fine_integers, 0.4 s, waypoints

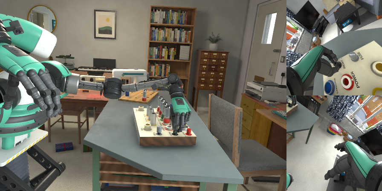R 343 -328 286, 1 0 -100, 100 0 1, 96, tips 15 -12 123, 21 106 124, 4 106 125, -13 107 122, -28 104 102. L 673 150 76, -1 -2 -100, -35 94 -1, 16, tips 16 -30 124, 24 -61 125, 6 -60 124, -10 -42 56, -22 -42 51. Base. Camera 643 -729 433, -13 96 -24, 99 15 5
34328,-32777,28576,22156,22175,47,9600,1496,-1203,12306,2111,10565,12424,395,10633,12532,-1254,10668,12163,-2815,10436,10223,67253,15027,7566,5545,-30835,247,1568,1553,-2957,12395,2352,-6065,12478,561,-5984,12401,-1041,-4241,5603,-2186,-4157,5113,0,0,0

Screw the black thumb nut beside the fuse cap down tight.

34336,-32794,28558,22162,22179,48,9600,1492,-1200,12307,2112,10562,12425,393,10631,12533,-1256,10666,12164,-2816,10434,10224,67256,15147,7510,13390,-28255,59,1736,1462,-3036,12363,2351,-6216,12483,560,-6115,12410,-1016,-4227,5608,-2139,-4128,5135,6,6,-2
